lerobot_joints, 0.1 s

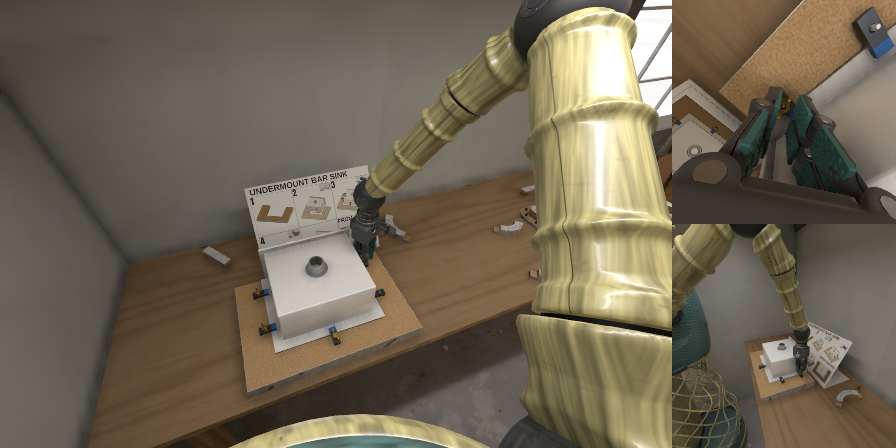R joints 129 27 11 109 -56 -31 5, 689 -312 935, 1 0 -100, -53 85 -1, 17. Torso joints 752. Base. Head -19 41. Camera 130 -28 1609, 71 -24 -66, -32 -95 0
{"j1.pos": 128.9, "j2.pos": 26.7, "j3.pos": 11.2, "j4.pos": 109.5, "j5.pos": -56.2, "j6.pos": -30.9, "j7.pos": 5.5, "grip.pos": 15, "t1.pos": 752.2, "forward.pos": 0.0, "left.pos": 0.0, "turn_left.pos": 0.0, "pan.pos": -18.9, "tilt.pos": 41.2}

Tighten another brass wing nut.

{"j1.pos": 127.7, "j2.pos": 31.7, "j3.pos": 15.8, "j4.pos": 109.4, "j5.pos": -63.4, "j6.pos": -35.5, "j7.pos": -18.5, "grip.pos": 15, "t1.pos": 752.4, "forward.pos": 0.0, "left.pos": 0.0, "turn_left.pos": 0.0, "pan.pos": -18.8, "tilt.pos": 41.3}
